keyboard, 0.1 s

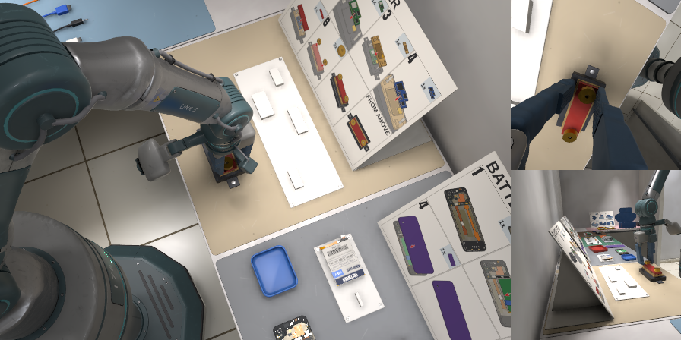R -91 977 358, -10 99 -4, -89 -10 -45, 35. Camera 1033, -2 94 34, 100 2 0

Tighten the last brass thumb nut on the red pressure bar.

> d2 s2 q12
